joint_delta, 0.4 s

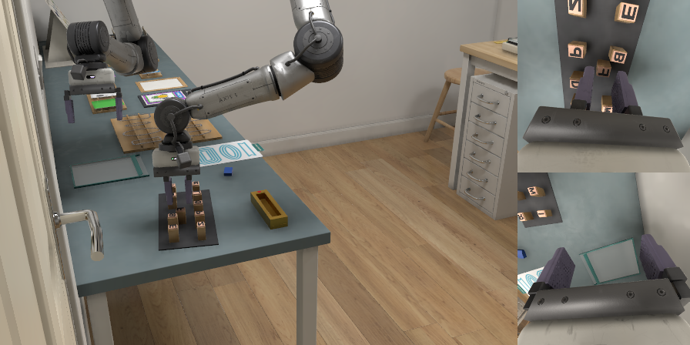R joints -18 -8 -8 134 -6 -99 162, 313 -158 192, 30 8 -95, 33 -94 2, 94. L joints 43 21 -90 89 31 -75 -86, 431 58 61, 24 6 -97, 26 -97 0, 28. Torso joints 542. Base. Camera 1545 415 650, -89 -15 -42, -15 99 -2

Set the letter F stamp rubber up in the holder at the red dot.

L499499499496499503500500 B500500500
